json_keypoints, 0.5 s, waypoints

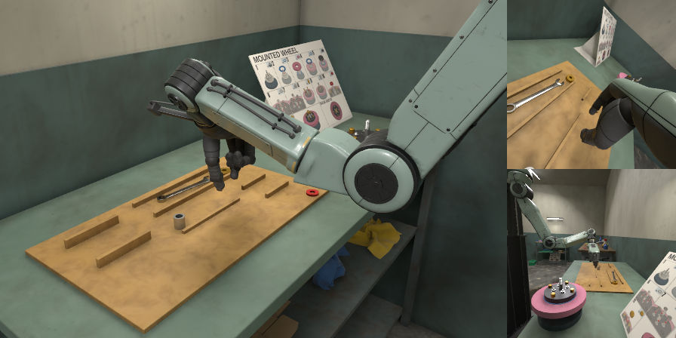R 621 119 92, 1 -3 -100, 44 -90 3, 21, tips 19 29 148, 20 85 151, 8 52 90, -14 48 80. Base. Camera -116 556 493, 75 -52 -41, -57 -83 0
{"arm": {"points": [619.9, 121.8, 211.5, 612.4, 137.0, 90.9, 630.4, 100.1, 92.1], "thumb": [19.1, 28.6, 148.3], "index": [20.0, 85.2, 150.5], "middle": [7.5, 52.4, 89.6], "ring": [-13.5, 48.0, 80.0]}, "base": [0.0, 0.0, 0.000]}

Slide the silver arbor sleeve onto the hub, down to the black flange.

{"arm": {"points": [611.0, 225.1, 190.3, 603.4, 240.7, 69.9, 622.5, 204.7, 70.9], "thumb": [19.0, 28.7, 148.3], "index": [19.5, 84.5, 150.7], "middle": [7.4, 52.6, 90.0], "ring": [-13.5, 48.0, 80.1]}}
